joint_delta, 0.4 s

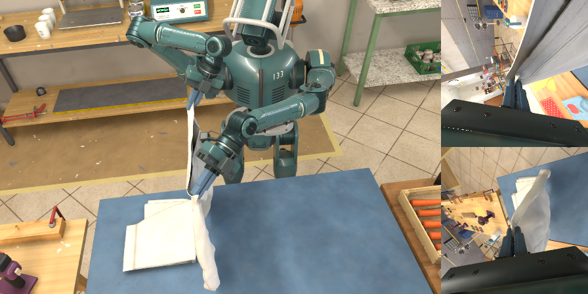R joints 159 34 -116 110 -61 109 46, 349 -222 550, 26 -46 -85, -14 85 -50, 4. L joints 110 -11 -88 36 -91 43 -96, 681 -170 545, 70 -55 -45, -9 56 -82, 3. Torso joints 478. Base. Camera 1243 -32 1289, -69 -9 -72, -6 100 -6

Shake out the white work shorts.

R506493492507507489507502 L499514492525491496514501 B500500500
